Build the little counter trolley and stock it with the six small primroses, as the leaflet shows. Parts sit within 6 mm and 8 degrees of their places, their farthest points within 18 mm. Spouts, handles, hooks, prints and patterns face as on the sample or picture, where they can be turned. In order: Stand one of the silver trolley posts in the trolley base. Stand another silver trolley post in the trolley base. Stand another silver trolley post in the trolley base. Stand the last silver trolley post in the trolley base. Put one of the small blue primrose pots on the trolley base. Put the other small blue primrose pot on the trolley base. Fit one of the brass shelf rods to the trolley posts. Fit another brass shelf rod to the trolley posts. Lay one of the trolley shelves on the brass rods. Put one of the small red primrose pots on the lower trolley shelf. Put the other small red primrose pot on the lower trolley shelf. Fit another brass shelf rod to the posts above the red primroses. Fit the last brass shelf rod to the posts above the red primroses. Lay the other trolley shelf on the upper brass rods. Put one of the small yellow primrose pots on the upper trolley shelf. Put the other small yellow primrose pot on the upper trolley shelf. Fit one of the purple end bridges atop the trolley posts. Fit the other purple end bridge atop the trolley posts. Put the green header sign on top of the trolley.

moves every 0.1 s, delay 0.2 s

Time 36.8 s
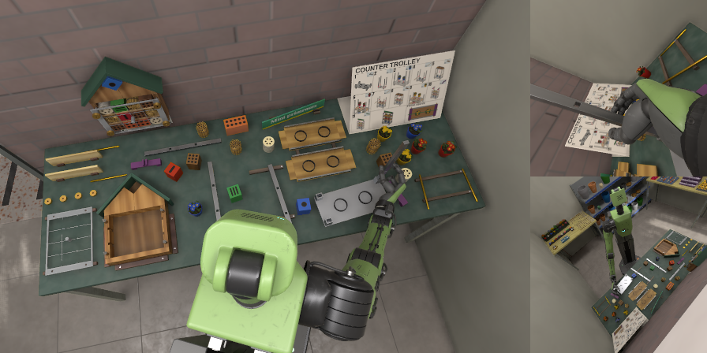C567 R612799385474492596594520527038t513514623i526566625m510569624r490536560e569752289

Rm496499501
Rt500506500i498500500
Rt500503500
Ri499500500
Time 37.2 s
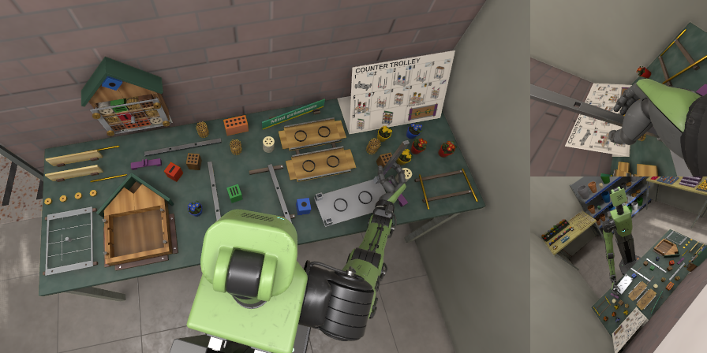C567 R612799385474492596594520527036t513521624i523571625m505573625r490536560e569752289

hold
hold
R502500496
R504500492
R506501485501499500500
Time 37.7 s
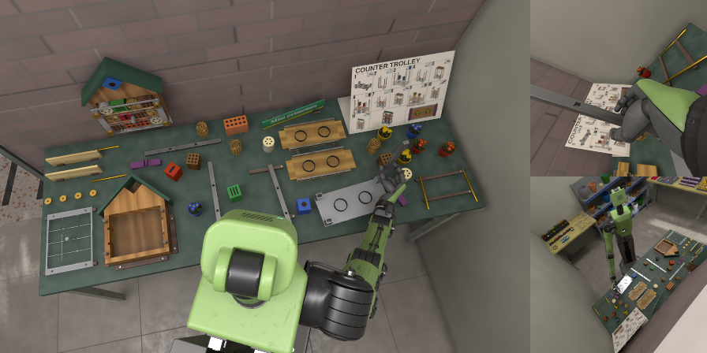C567 R612799385474492596594520527034t513523624i521571625m505573626r490536560e569752289

R508502479
R511505473498499500500
R513506472495500500500
R515508474490501499500
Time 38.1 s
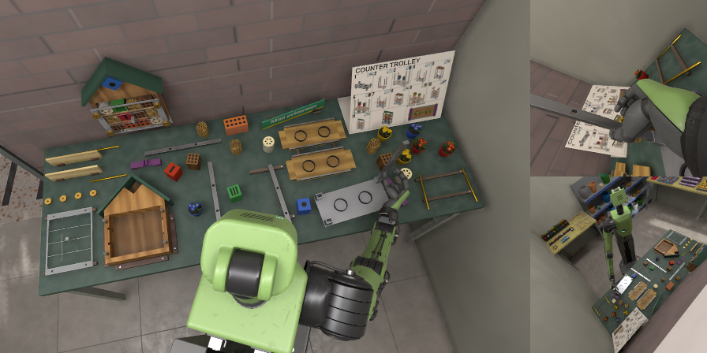C567 R615800377474492596594520528034t513523624i521571625m505573626r490536560e571754281

R516509480486502499500
R516508483484503499500
R515507482483504499500
R514506480483504499500
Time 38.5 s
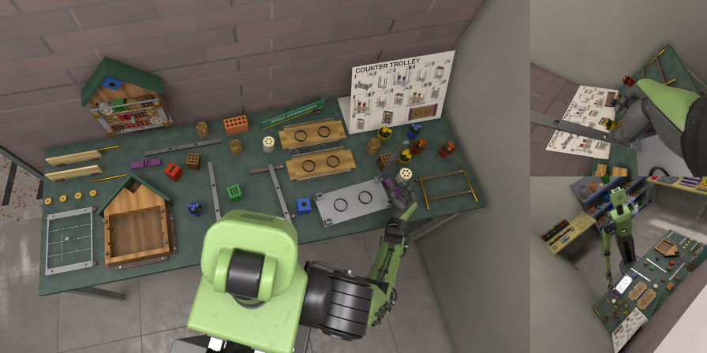C567 R622804367476510597595524521034t513523624i521571625m505573626r490536560e574755267

R513505479484504499500
R511503478485505500500
R509503477485505500500
R508502479488504500500
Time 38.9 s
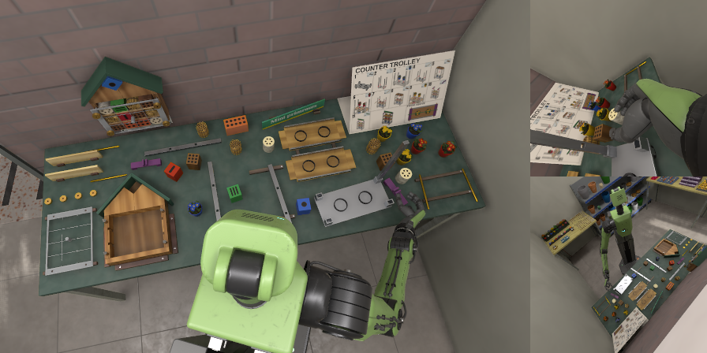C567 R627807359481531593596527510034t513523624i521571625m505573626r490536560e577754258

R506501483491503500500
R504500489493502500500
R502500493496501500500
R501500497498501500500
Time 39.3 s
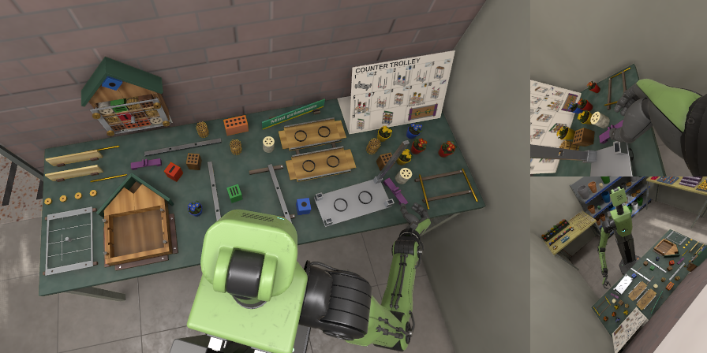C567 R630808350487547587596528499034t513523624i521571625m505573626r490536560e580751249

R500500499
hold
hold
B497500502
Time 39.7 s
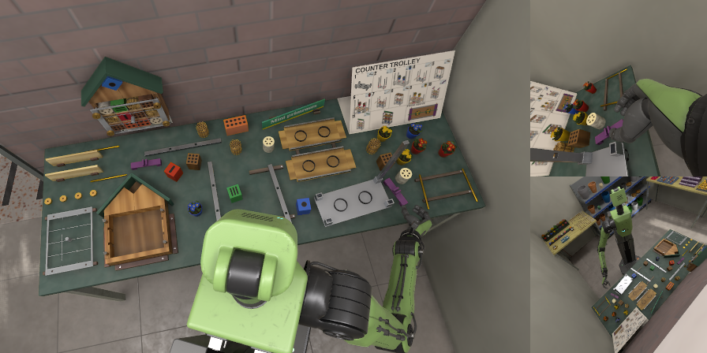C567 R630808349488548587596528498034t513523624i521571625m505573626r490536560e581750248

B490500508
B479500518
B468499529
R498498498 B458499538
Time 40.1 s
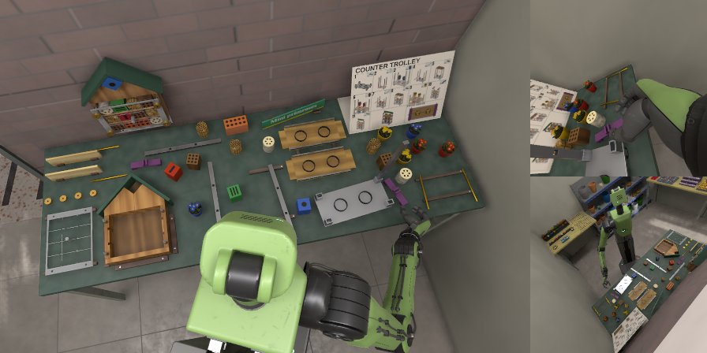C567 R627809349486549586596528500034t513523624i521571625m505573626r490536560e580750246

B450498545
B443497551
R500499500 B438497556
B434497557
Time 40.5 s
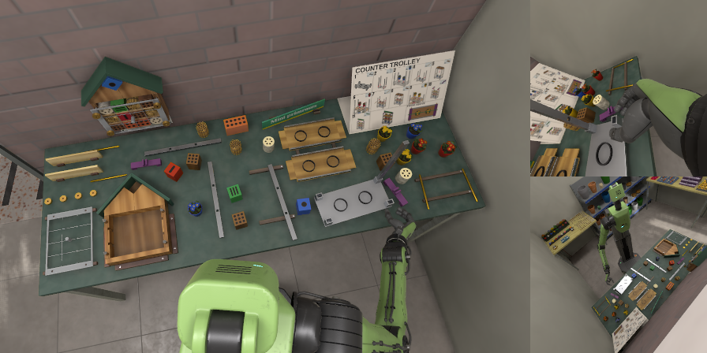C567 R612808346476548584595528511034t513523624i521571625m505573626r490536560e577751240

B432496559
R500500499 B433496560
B435496556
B440497551
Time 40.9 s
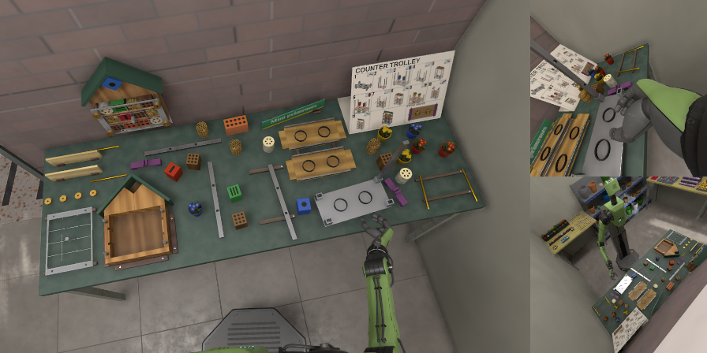C567 R586808336460548578591528530034t513523624i521571625m505573626r490536560e573751225

B446497547
B453498541
B461498533
B472499524
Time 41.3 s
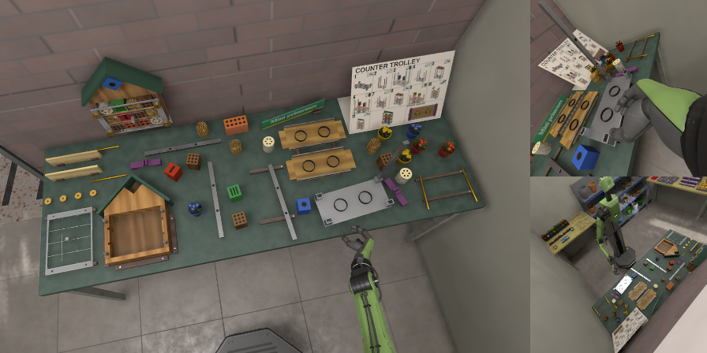C567 R569808326449548571586528543034t513523624i521571625m505573626r490536560e572751214

R500501501 B483499514
R501501501 B495499506
B507500509
B520500522
